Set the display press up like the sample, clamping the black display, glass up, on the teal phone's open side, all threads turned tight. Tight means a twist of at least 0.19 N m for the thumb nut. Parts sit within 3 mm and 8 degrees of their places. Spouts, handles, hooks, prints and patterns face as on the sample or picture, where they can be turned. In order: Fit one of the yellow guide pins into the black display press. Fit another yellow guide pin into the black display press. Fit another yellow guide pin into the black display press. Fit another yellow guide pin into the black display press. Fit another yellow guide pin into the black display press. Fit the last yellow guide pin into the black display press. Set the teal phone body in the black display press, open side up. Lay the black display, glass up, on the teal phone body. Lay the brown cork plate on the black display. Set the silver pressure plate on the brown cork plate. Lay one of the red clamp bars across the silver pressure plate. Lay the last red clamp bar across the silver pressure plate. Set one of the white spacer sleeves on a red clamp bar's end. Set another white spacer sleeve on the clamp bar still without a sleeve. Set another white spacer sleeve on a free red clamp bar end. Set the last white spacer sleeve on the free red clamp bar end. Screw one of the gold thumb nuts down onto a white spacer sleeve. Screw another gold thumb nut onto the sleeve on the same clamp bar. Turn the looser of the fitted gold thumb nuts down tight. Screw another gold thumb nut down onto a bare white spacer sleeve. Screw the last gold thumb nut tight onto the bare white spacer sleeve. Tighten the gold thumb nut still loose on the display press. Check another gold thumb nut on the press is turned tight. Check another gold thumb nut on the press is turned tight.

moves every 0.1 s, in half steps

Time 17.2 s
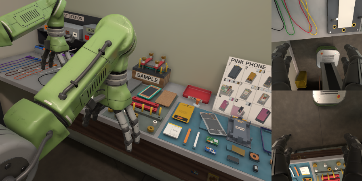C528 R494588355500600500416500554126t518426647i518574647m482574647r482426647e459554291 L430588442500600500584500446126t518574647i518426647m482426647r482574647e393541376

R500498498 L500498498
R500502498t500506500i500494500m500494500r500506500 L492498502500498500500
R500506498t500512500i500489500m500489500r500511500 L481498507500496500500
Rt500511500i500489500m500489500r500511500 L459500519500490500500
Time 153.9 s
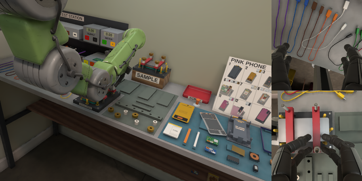C528 R484606459466593516543500590024t518480647i518520646m482521646r482479647e474567381 L369588517500600500600500495126t518574647i518426647m482426647r482574647e371540441

R501468496
R506462490
R514464480498502499500
R530476457496502493500
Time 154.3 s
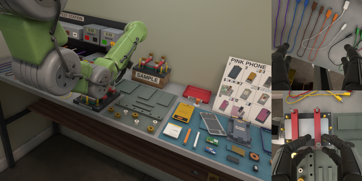C528 R485598457468593516544500590024t518480647i518520646m482521646r482479647e475565381 L369588517500600500600500495126t518574647i518426647m482426647r482574647e371540441

R547488434493502487500
R558496417492500484500
R562498412492500484500
R564500410489502482500
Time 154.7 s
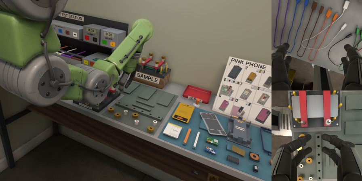C528 R498597441479597512545499589024t518480647i518520646m482521646r482479647e475564372 L369588517500600500600500495126t518574647i518426647m482426647r482574647e371540441

R564504410489502482500
R564524410489502482500
R564548410489500482500
R562568412487500483500
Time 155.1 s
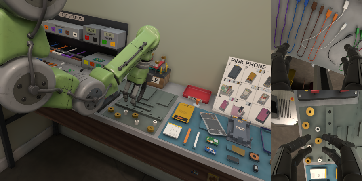C528 R511604422491599505545499589024t518480647i518520646m482521646r482479647e473565362 L369588517500600500600500495126t518574647i518426647m482426647r482574647e371540441

R559576417490502484500
R545564433492502485500
R530542455495500489500
R515520478497500495500
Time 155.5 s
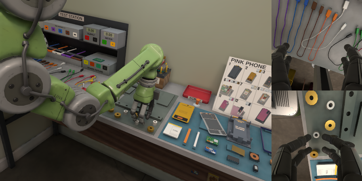C528 R520615410499600501546500589024t518480647i518520646m482521646r482479647e471573355 L369588517500600500600500495126t518574647i518426647m482426647r482574647e371540441

hold
hold
hold
hold
R500508498
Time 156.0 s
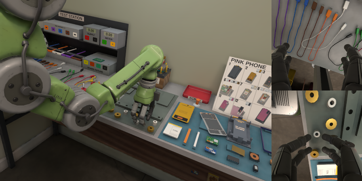C528 R520616410500600500546500589024t518480647i518520646m482521646r482479647e471573355 L369588517500600500600500495126t518574647i518426647m482426647r482574647e371540441

R498516500
R498518500
R498516500
R500512498
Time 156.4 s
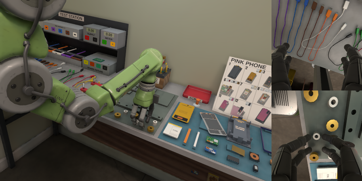C528 R520619411500600500546500589024t518480647i518520646m482521646r482479647e470574355 L369588517500600500600500495126t518574647i518426647m482426647r482574647e371540441

R500508498
hold
hold
hold
R499500496t500505500i500495500m500495500r500505500
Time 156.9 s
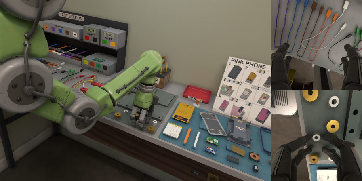C528 R520620411500600500546500589024t518480647i518520646m482521646r482479647e470575355 L369588517500600500600500495126t518574647i518426647m482426647r482574647e371540441

hold
R501500496t500505500r500505500
Rt500504500i500495500m500495500r500505500
Rt500503499i500497499m500497499r500503499
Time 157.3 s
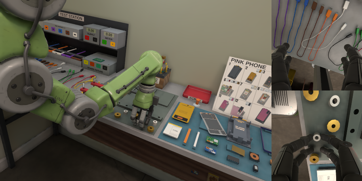C528 R520621410500600500546500589014t518485647i518515647m482515647r482485647e470575354 L369588517500600500600500495126t518574647i518426647m482426647r482574647e371540441

R498498499t500506498i500492497m500492497r500508497
R493484504t500509496i500487494m500489495r500511495
R484466510m500490496r500510496
R465436525t500510496i500487495m500493497r500507497
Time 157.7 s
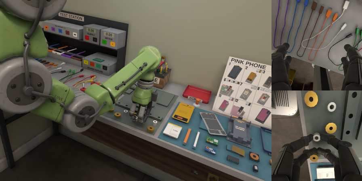C528 R518616412500600500546500589012t518487646i518514646m482507643r482494643e470574355 L369588517500600500600500495126t518574647i518426647m482426647r482574647e371540441

R444416541500498500500
R427412554
R416424560500498500500
R414452561
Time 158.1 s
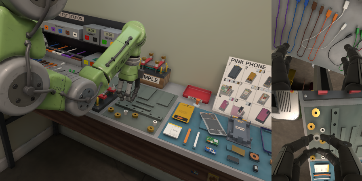C528 R502599424501600500545500589011t518487646i518514646m482506643r482494643e468565360 L369588517500600500600500495126t518574647i518426647m482426647r482574647e371540441

R416478560500498502500
R420494557
R425496554500498502500
R444498539
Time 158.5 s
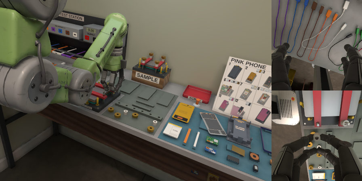C528 R486598436500600499544501590011t518487646i518514646m482506643r482494643e465563366 L369588517500600500600500495126t518574647i518426647m482426647r482574647e371540441

R463500524
R482506509
R496508501
hold
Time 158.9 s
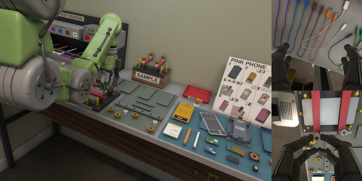C528 R482599438500600500544501590011t518487646i518514646m482506643r482494643e464564369 L369588517500600500600500495126t518574647i518426647m482426647r482574647e371540441

hold
hold
hold
R500502498
R499506496502498500500
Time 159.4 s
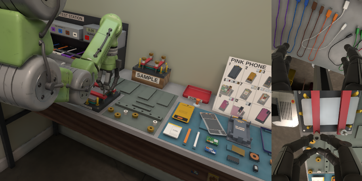C528 R482600438500600500544500590011t518487646i518514646m482506643r482494643e464564369 L369588517500600500600500495126t518574647i518426647m482426647r482574647e371540441

R499510496
R500512498e500504500
R501518498e500504500
R501524496e499506496
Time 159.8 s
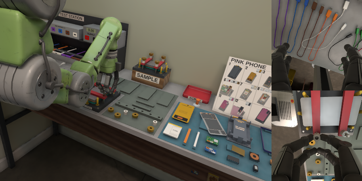C528 R482603438500600500543500590011t518487646i518514646m482506643r482494643e463566368 L369588517500600500600500495126t518574647i518426647m482426647r482574647e371540441

R501528496
R500524498
R500518498
R501510498500500500500
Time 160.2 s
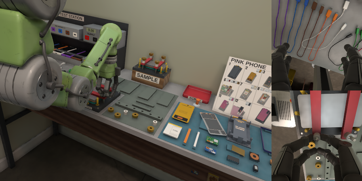C528 R482608438500600500543500590011t518487646i518514646m482506643r482494643e463568367 L369588517500600500600500495126t518574647i518426647m482426647r482574647e371540441

hold
hold
hold
Rt500504498i500493498m500498499r500502499
R500498498t500499500i500499500m500499500r500501500
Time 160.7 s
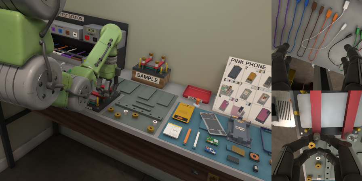C528 R482608438500600500543500590012t518487646i518514646m482506643r482494643e463569367 L369588517500600500600500495126t518574647i518426647m482426647r482574647e371540441

Ri500501500m500501500r500499500
Rt500499500i500502500m500502500r500498500
R501498496t500498500i500502500m500503500r500497500
Rt500497500i500503500m500503500r500497500
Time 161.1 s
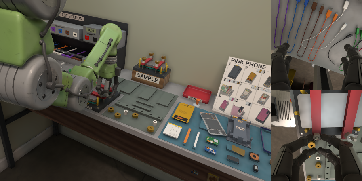C528 R482608438500600500543500590017t518484646i518517646m482509643r482491643e463569367 L369588517500600500600500495126t518574647i518426647m482426647r482574647e371540441

Rt500496500i500504500m500507502r500493502
Rt500496500i500503500m500508502r500491502
R500496498m500508502r500492502
R500486498m500506502r500494502
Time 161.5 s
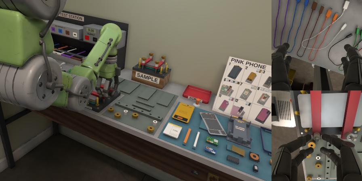C528 R482607438500600500543500590024t518480646i518520646m482517645r482483645e463568367 L369588517500600500600500495126t518574647i518426647m482426647r482574647e371540441

R503476497500502500500
R516478492500506502500r500498501
R535486483504512507500m500501500
R563494472507522513500m500501500r500499500
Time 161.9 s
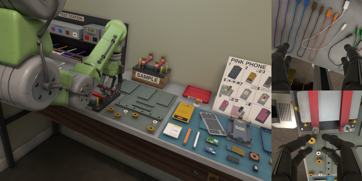C528 R487604436497600502549500587024t518480646i518520646m482519646r482481646e465567367 L369588517500600500600500495126t518574647i518426647m482426647r482574647e371540441

R589496461510532516500
R604496455513536517500
R608498454515538517500
R608502452516538515500
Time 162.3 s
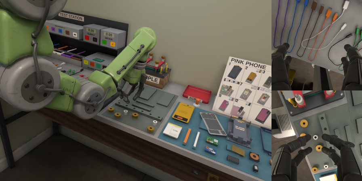C528 R508603428486598514570500572024t518480646i518520646m482520646r482480646e472569363 L369588517500600500600500495126t518574647i518426647m482426647r482574647e371540441

R606508453516538515500
R604530453517538512500
R598550455517536510500
R575550462515528509500
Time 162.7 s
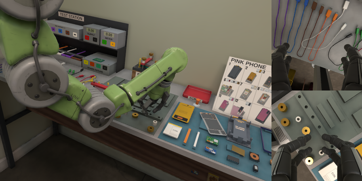C528 R529611420482594529586500551024t518480646i518520646m482520646r482480646e481574358 L369588517500600500600500495126t518574647i518426647m482426647r482574647e371540441

R549536475509518504500
R522518488504508501500
R505506497
Re493474496
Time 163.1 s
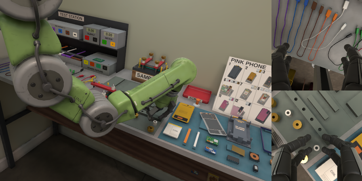C528 R534614418482593533589500546024t518480646i518520646m482520646r482480646e483576356 L369588517500600500600500495126t518574647i518426647m482426647r482574647e371540441

Re493474496
Re493476496
Re493474496
hold
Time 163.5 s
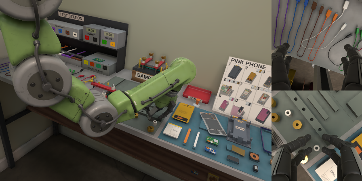C528 R534614418482593533589500546024t518480646i518520646m482520646r482480646e483576356 L369588517500600500600500495126t518574647i518426647m482426647r482574647e371540441

hold
R499506496
R499514496
R500520498
R500518498
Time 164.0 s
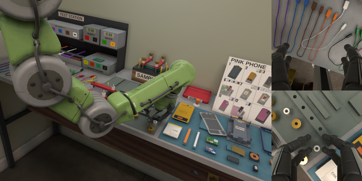C528 R534617418482593533589500546024t518480646i518520646m482520646r482480646e482577355 L369588517500600500600500495126t518574647i518426647m482426647r482574647e371540441

R500512498
R500506498
hold
hold
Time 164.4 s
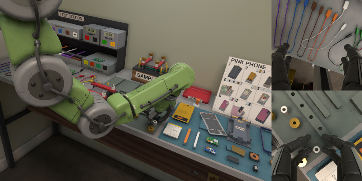C528 R534619418482593533589500546024t518480646i518520646m482520646r482480646e482577355 L369588517500600500600500495126t518574647i518426647m482426647r482574647e371540441

hold
R498500499t500505500i500496500m500496500r500505500
R497502497
Ri500496500m500496500
R500500498t500505500i500495500m500496500r500505500
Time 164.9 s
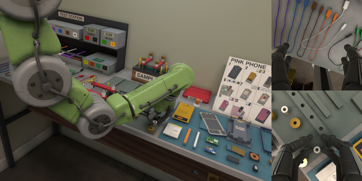C528 R533619418483593533589500546016t518484646i518516646m482516646r482484646e481577355 L369588517500600500600500495126t518574647i518426647m482426647r482574647e371540441

Rt500505500m500496500r500505500
R498498500i500496500m500496500r500505500
R490484502t500505500i500495500m500501500r500499500
R479466507500496500500t500505500
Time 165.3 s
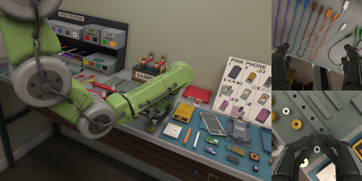C528 R532617418482593533589500546005t518491646i518511646m482516647r482485647e481577355 L369588517500600500600500495126t518574647i518426647m482426647r482574647e371540441

R452436520500490500500i500495500r500499499
R423416532500486500500t500505500i500495500
R405410540500482500500t500503500i500495500
R398420544500480500500t500501499i500498499m500497499r500503499
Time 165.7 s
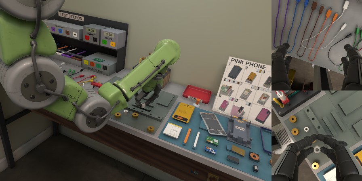C528 R516601425480593531583499556000t518494647i518508647m482517647r482484646e478575357 L369588517500600500600500495126t518574647i518426647m482426647r482574647e371540441

R396444547500480502500t500503498i500494497m500493498r500507498
R396472547500480502500t500504498m500493498
R396490545500478502500
R398496544500478502500
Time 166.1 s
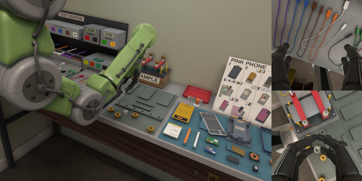C528 R494595435476593527574500567000t518495646i518507646m482515646r482486646e472573361 L369588517500600500600500495126t518574647i518426647m482426647r482574647e371540441

R398498544500480502500
R398498544500480502500
R398500544500480502500
R397500542500480502500
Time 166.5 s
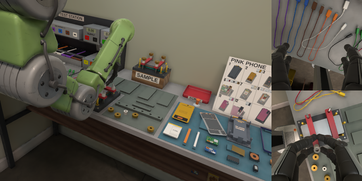C528 R473595445471593523563500577000t518495646i518507646m482515646r482486646e467574366 L369588517500600500600500495126t518574647i518426647m482426647r482574647e371540441

R398498544502480501500
R401496541502480501500t500503498i500496498
R418496535502484501500
R438500526500488500500
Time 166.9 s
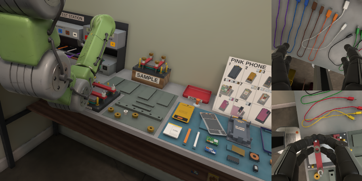C528 R453595453469593520553500585000t518495646i518507646m482515646r482486646e462574373 L369588517500600500600500495126t518574647i518426647m482426647r482574647e371540441

R466508513
R488514503502498501500t500502499
hold
hold
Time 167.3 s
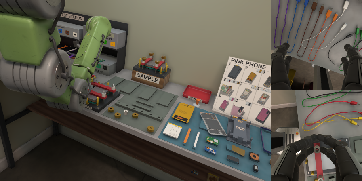C528 R450597454468593519551500586000t518494646i518507646m482515646r482486646e460574374 L369588517500600500600500495126t518574647i518426647m482426647r482574647e371540441

hold
hold
R500504498
R499506496
R501508496
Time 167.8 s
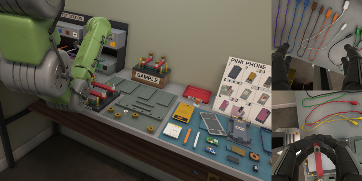C528 R450598454468593519551500586000t518494646i518507646m482515646r482486646e460575374 L369588517500600500600500495126t518574647i518426647m482426647r482574647e371540441

R501510498
R501518498
R501524498
R501528498
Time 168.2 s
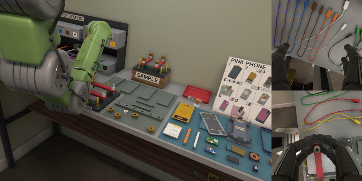C528 R450602454468593519551500586000t518494646i518507646m482515646r482486646e460576372 L369588517500600500600500495126t518574647i518426647m482426647r482574647e371540441

R500526498
R499518496
R501508496
R501502498i500497499
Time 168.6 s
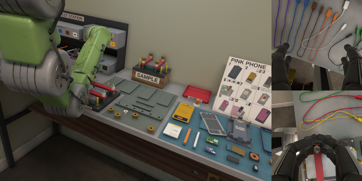C528 R450606454468593520551500586000t518494646i518507646m482515646r482486646e460577371 L369588517500600500600500495126t518574647i518426647m482426647r482574647e371540441

hold
hold
hold
Re502490501
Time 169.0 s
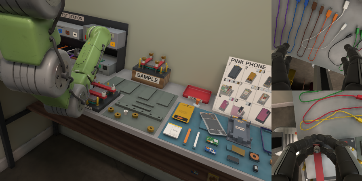C528 R450606454468593520551500586000t518494646i518507646m482515646r482486646e460577371 L369588517500600500600500495126t518574647i518426647m482426647r482574647e371540441

hold
hold
Rt500501500i500498499m500496499r500505499
R500498498t500494500i500505500m500500499r500500499
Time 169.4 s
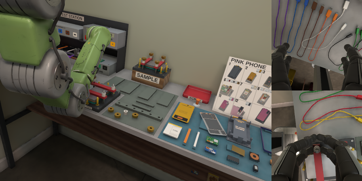C528 R450606454468593519551500586000t518494646i518507646m482515646r482486646e460577371 L369588517500600500600500495126t518574647i518426647m482426647r482574647e371540441

Rt500487500i500512500m500504500r500496500
Rt500485500i500514500m500505500r500494500
R501498496t500490501m500505501r500494501
Rr500497500
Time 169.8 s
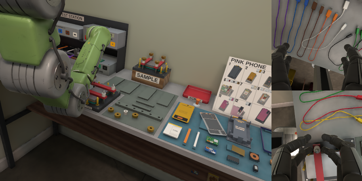C528 R450606454468593520551500586025t518479647i518520646m482519647r482480647e460577371 L369588517500600500600500495126t518574647i518426647m482426647r482574647e371540441

Rt500499500i500502500
hold
R501496498t500501500i500499500
R501484498500498500500
R505468495500492500500
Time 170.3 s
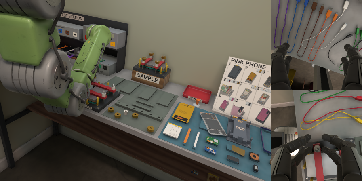C528 R451604454468593519550500586025t518480647i518521646m482520647r482480646e460576371 L369588517500600500600500495126t518574647i518426647m482426647r482574647e371540441

R521456486500472500500
R539454476500450500500
R555470465500430500500
R564488459498418500500
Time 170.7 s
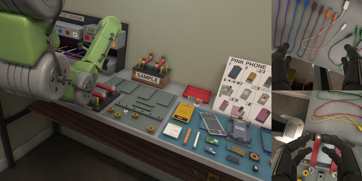C528 R459597449463593506514500599025t518480647i518520646m482520647r482480646e464569375 L369588517500600500600500495126t518574647i518426647m482426647r482574647e371540441

R570498458498412500500
R571496455500408500500
R573498455500406500500
R581500453500398498500
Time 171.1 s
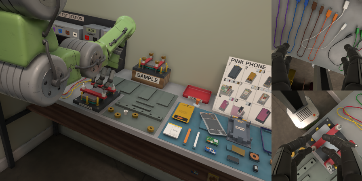C528 R475597439467593481450500587025t518480647i518520646m482520647r482480646e469548378 L369588517500600500600500495126t518574647i518426647m482426647r482574647e371540441

R593502450500390498500
R598516448500386498500e517458516
R599534450500384500500
R590558457500394500500
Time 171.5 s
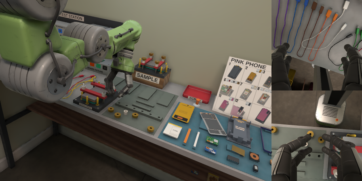C528 R495602429490593464403499524025t518480647i518520646m482520647r482480646e472538380 L369588517500600500600500495126t518574647i518426647m482426647r482574647e371540441

R578572464500408498500
R551566475501440498500
R526546487501470498500
R510524498501488498500
